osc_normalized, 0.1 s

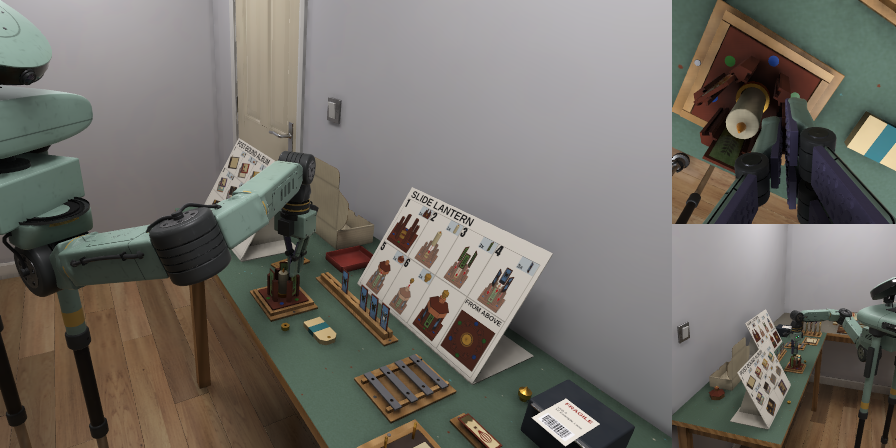R 627 247 927, 0 0 -100, 93 -36 0, 1. Base. Camera 829 -654 1438, -11 91 -39, 99 15 6

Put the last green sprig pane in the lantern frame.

[0.000, 0.000, -0.017, 0.000, 0.000, 0.000, 1.00, 0.000, 0.000, 0.000]
